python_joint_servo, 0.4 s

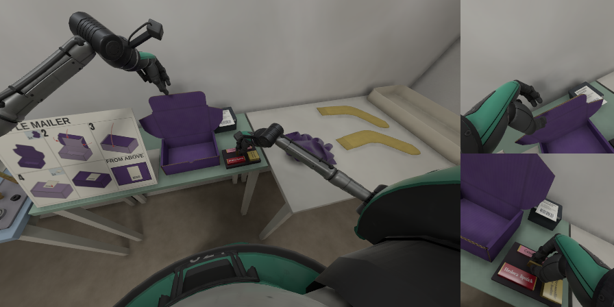R joints 18 40 -33 103 31 -56 42, 500 -167 43, -1 26 -97, 100 -1 -1, 0, tips 15 37 124, 24 51 126, 6 52 125, -10 40 64, -21 39 58. L joints 75 34 -62 91 51 -69 55, 618 71 307, 10 -26 -96, -99 2 -11, 29, tips 15 -25 124, 24 -68 126, 6 -69 125, -10 -40 66, -21 -39 59. Torso joints 328. Base. Camera 96 -19 577, 59 -16 -79, -24 -97 1
right.servo_j([0.321, 0.694, -0.571, 1.795, 0.535, -0.977, 0.736])
right.gripper.move(0.000)
right.move_thumb(0.015, 0.037, 0.124)
right.move_index(0.024, 0.051, 0.126)
right.move_middle(0.006, 0.052, 0.125)
right.move_ring(-0.010, 0.040, 0.064)
right.move_little(-0.021, 0.039, 0.058)
left.servo_j([1.315, 0.597, -1.080, 1.581, 0.884, -1.199, 0.956])
left.gripper.move(0.029)
left.move_thumb(0.015, -0.025, 0.124)
left.move_index(0.024, -0.068, 0.126)
left.move_middle(0.006, -0.069, 0.125)
left.move_ring(-0.010, -0.040, 0.066)
left.move_little(-0.021, -0.039, 0.059)
torso.move(0.328)
base.move(0.000, 0.000, 0.000)

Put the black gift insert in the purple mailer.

right.servo_j([0.337, 0.710, -0.554, 1.844, 0.558, -1.031, 0.744])
right.move_thumb(0.017, 0.059, 0.115)
right.move_index(0.021, 0.039, 0.121)
right.move_middle(0.005, 0.042, 0.120)
right.move_ring(-0.010, 0.040, 0.060)
right.move_little(-0.020, 0.039, 0.055)
left.move_index(0.023, -0.068, 0.126)
